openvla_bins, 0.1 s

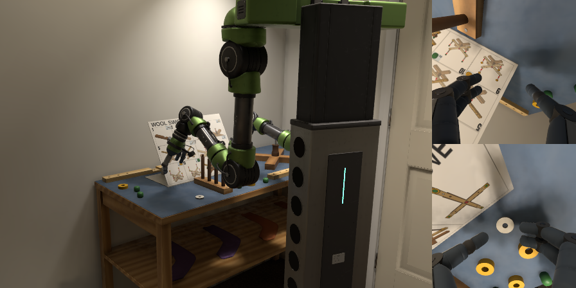R 103 113 1915, 0 98 21, 98 -4 18, 46, tips 0 -32 129, 12 31 130, -12 31 130. L -182 87 1687, -20 71 67, -54 49 -68, 74, tips 0 46 145, 12 -45 147, -12 -45 146. Base. Camera 1351, 0 -98 -21

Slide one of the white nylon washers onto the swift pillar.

129 136 130 128 128 128 93 128 128 128 128 128 128 128 128 128 128 128 128 128 128 128 151 128 128 128 128 128 128 128 128 128 128 128 128
